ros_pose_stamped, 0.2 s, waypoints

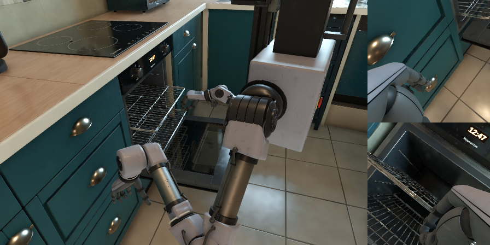R 534 -242 532, 52 24 -82, 74 35 58, 0, tips 15 41 124, 21 51 125, 5 50 125, -11 51 122, -29 52 109. L 364 354 529, -31 0 -95, -95 8 31, 96, tips 15 12 123, 26 -105 124, 5 -106 125, -16 -106 122, -40 -102 103. Base. Camera -92 728 1219, 45 -69 -56, -85 -52 -4
right_pose: {position: {x: 0.5338, y: -0.2417, z: 0.5322}, orientation: {x: 0.511, y: 0.805, z: 0.255, w: 0.163}}
right_gripper: {position: 0.0000}
right_thumb: {thumb_x: 0.0148, thumb_y: 0.0408, thumb_z: 0.1239}
right_index: {index_x: 0.0208, index_y: 0.0512, index_z: 0.1253}
right_middle: {middle_x: 0.0050, middle_y: 0.0497, middle_z: 0.1252}
right_ring: {ring_x: -0.0111, ring_y: 0.0511, ring_z: 0.1218}
right_little: {little_x: -0.0291, little_y: 0.0519, little_z: 0.1093}
left_pose: {position: {x: 0.3636, y: 0.3537, z: 0.5292}, orientation: {x: 0.672, y: -0.724, z: -0.104, w: 0.115}}
left_gripper: {position: 0.0960}
left_thumb: {thumb_x: 0.0150, thumb_y: 0.0120, thumb_z: 0.1231}
left_index: {index_x: 0.0259, index_y: -0.1054, index_z: 0.1244}
left_middle: {middle_x: 0.0050, middle_y: -0.1062, middle_z: 0.1253}
left_ring: {ring_x: -0.0161, ring_y: -0.1064, ring_z: 0.1217}
left_little: {little_x: -0.0397, little_y: -0.1020, little_z: 0.1032}
base: {forward: 0.0000, left: 0.0000, turn_left: 0.000}

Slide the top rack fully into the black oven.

right_pose: {position: {x: 0.5665, y: -0.2331, z: 0.5322}, orientation: {x: 0.511, y: 0.803, z: 0.259, w: 0.162}}
right_gripper: {position: 0.0005}
right_thumb: {thumb_x: 0.0156, thumb_y: 0.0443, thumb_z: 0.1228}
right_index: {index_x: 0.0207, index_y: 0.0488, index_z: 0.1243}
right_middle: {middle_x: 0.0050, middle_y: 0.0489, middle_z: 0.1249}
right_ring: {ring_x: -0.0116, ring_y: 0.0516, ring_z: 0.1218}
right_little: {little_x: -0.0293, little_y: 0.0519, little_z: 0.1093}
left_pose: {position: {x: 0.3646, y: 0.3540, z: 0.5292}, orientation: {x: 0.672, y: -0.724, z: -0.104, w: 0.115}}
base: {forward: 0.0000, left: -0.0002, turn_left: 0.000}
